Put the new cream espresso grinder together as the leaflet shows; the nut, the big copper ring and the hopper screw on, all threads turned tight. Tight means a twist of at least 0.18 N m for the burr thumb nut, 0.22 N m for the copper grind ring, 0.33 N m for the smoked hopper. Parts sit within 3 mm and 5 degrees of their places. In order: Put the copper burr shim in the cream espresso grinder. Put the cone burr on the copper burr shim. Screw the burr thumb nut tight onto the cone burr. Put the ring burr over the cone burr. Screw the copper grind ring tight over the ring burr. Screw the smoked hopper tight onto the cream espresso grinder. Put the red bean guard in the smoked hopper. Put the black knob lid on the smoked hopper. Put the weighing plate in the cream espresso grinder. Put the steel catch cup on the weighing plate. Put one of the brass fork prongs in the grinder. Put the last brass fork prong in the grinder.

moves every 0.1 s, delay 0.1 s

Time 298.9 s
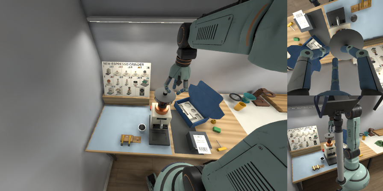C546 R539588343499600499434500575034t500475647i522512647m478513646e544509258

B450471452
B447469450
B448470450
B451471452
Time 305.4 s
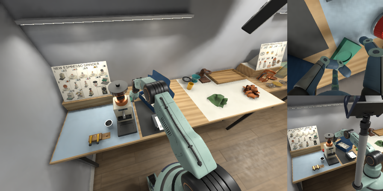C546 R472688413478597514421474555103t500527598i565538647m434538646e513583335

Rt500499499
Rt500499498i497498500m503498500
Ri490494503m510494503
Ri490494503m510494503
Rt500500501i490494502m510494502
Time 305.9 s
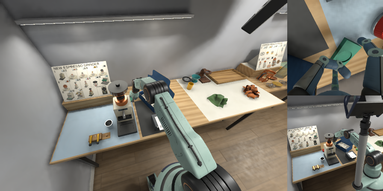C546 R472688413478597514421474555091t500525595i558533649m441534649e513583335

Rt500501501i491495501m509495501
Rt500501501i490495501m510495501
Rt500501501i489496501m511496501
Rt500501501
Rt500501502i489498501m511498501
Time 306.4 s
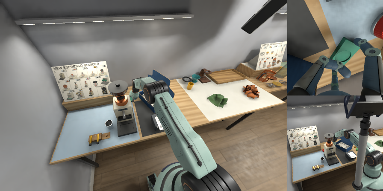C546 R472688413478597514421474555086t500527597i555530649m444530649e513583335

Rt500501502
Rt500500501
hold
hold
R501493502
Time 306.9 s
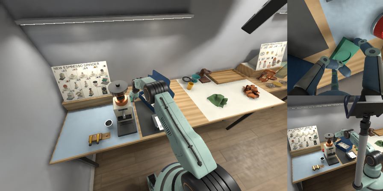C546 R472688413478597514421474555086t500527598i555530649m444530649e513583335

R503485503
R505477504
R506472504
R506469505
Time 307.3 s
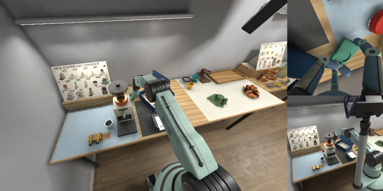C546 R473679415478597514421474555086t500527598i555530649m444530649e514578334

R506469505
R506469505
R506469505
R506465505
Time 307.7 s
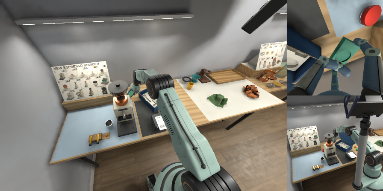C546 R476665417478597514421474555086t500527599i555530649m444530649e517571332

R507460505
R508455506501501500500
R509450506501502500500
R510448505500502500500
